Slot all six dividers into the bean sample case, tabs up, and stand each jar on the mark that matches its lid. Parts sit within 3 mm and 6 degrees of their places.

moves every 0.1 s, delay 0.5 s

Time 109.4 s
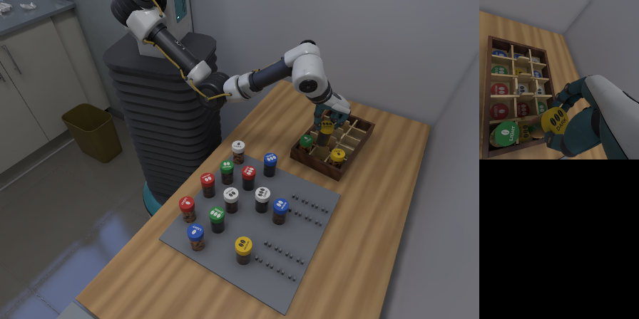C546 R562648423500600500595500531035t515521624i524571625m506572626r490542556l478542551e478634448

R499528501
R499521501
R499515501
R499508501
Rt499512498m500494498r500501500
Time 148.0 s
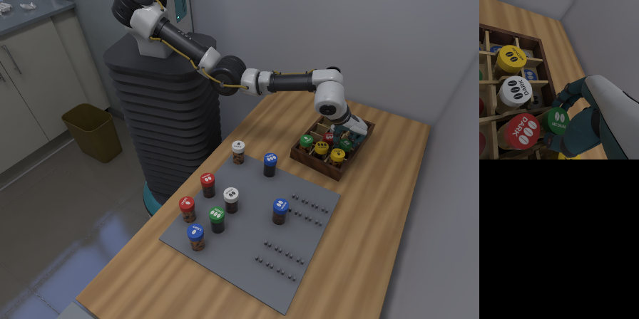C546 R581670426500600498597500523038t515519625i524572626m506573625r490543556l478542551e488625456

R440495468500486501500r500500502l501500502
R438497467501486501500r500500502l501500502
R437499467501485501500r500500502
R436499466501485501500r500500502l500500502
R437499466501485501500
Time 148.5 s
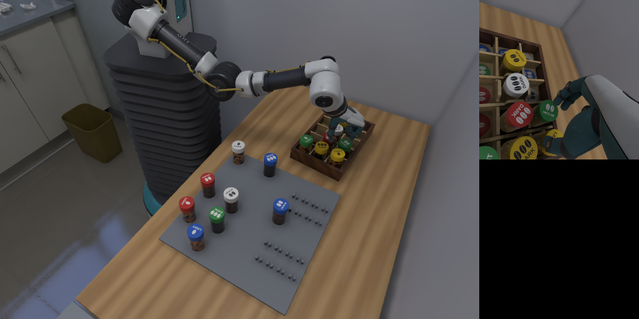C546 R573659422501600498595500531049t515515625i524578626m506579625r490541562l478540555e483628451

R436498466500485500500r500499501l500500502
R437498466500485500500
R438498467501486500500
R442498468501486501500
R446499471501487501500
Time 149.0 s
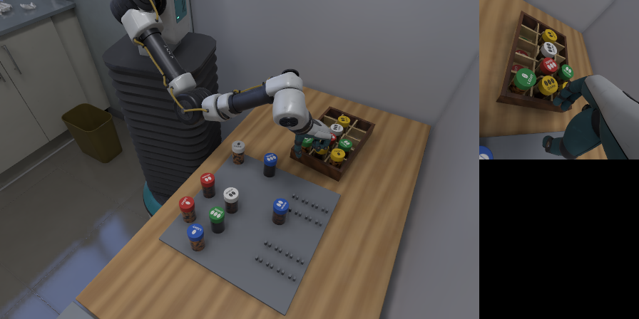C546 R544658406501600499585500552049t515515625i524578626m506579625r490541565l479539558e461636431

R452500475500489501500
R458500478500491500500
R464500482500492500500
R469501485501493500500
R476503488500494501500
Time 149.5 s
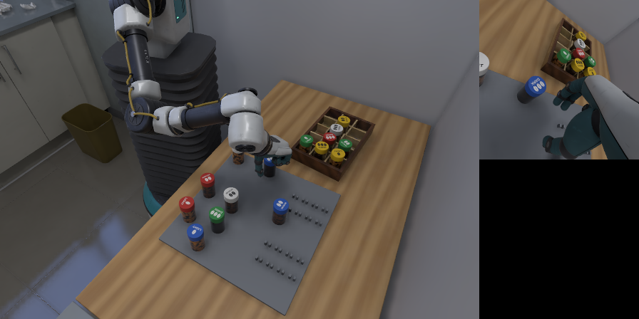C546 R514658390501600499570500571049t515515625i524578626m506579625r490540566l478539560e433628411

R482504491500496501500
R490503496
R496500500500499500500
hold
R500498502
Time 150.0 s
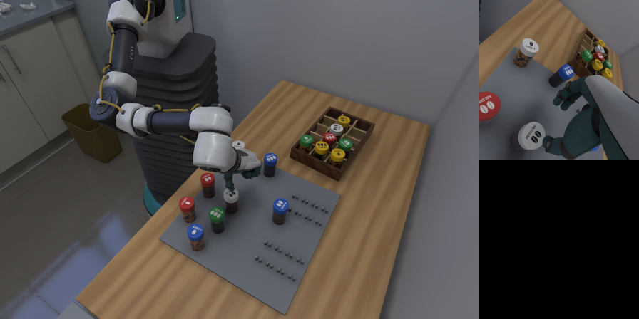C546 R495659379501600500558500581049t515515625i524578626m506579625r490540566l478539560e419617404

hold
hold
R499506501
R500513501
R500517501
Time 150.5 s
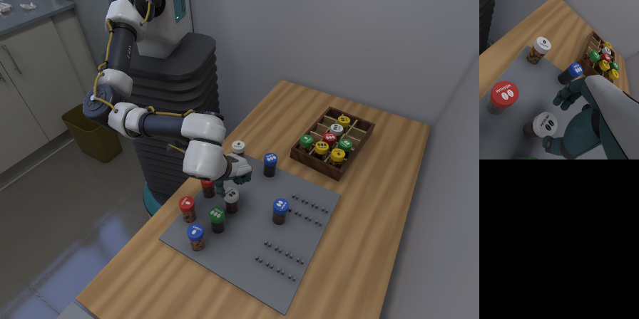C546 R490661376500600500555500584049t515515625i524578626m506579625r490540566l478539560e417615403

R500515501
R499513501
R499510502
R499505501
hold
hold
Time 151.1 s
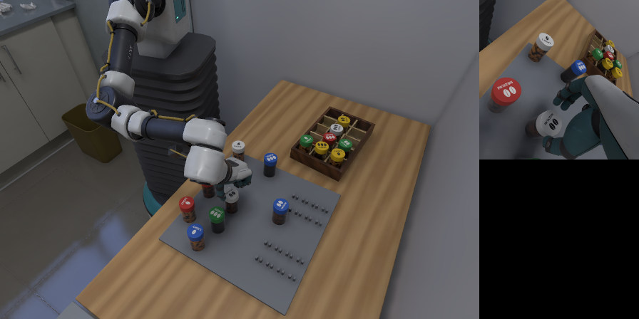C546 R490665376500600500555500584049t515515625i524578626m506579625r490540566l478539560e418618404

hold
hold
hold
R500497502
hold
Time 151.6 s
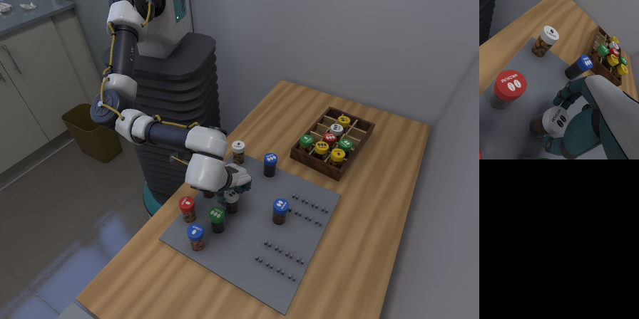C546 R490670376500600500555500584049t515515625i524578626m506579625r490540566l478539560e419620405

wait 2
R500499501t500505500i500495500m500495500
hold
Rt500505500i500495500m500495500
Rt500505500i500494500m500495500
R499499502t500504500i500494500m500495500
Rt500499500i500497500m500499500
Rt500505499m500499499l501500499
Rt501510498i499497499m500497499r500501498l501501498
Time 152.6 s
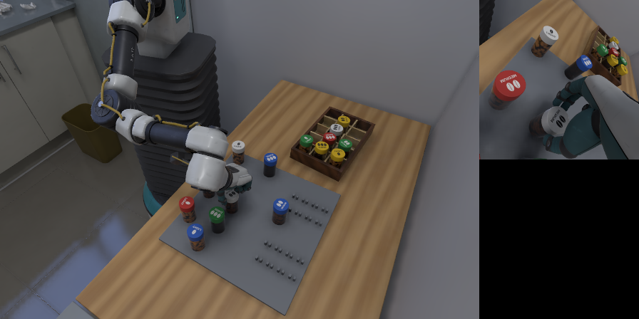C546 R490670376500600500555500584042t515518625i524575626m506575625r490540566l478539560e419620405

Rt501514497i499495498m500495498r500500497l501500497
R500496501r500500497
R500487502i499493499m500493499r500500497l501500497
R502474503500501500500m500493498r500500497
R507463506500504500500l500500498
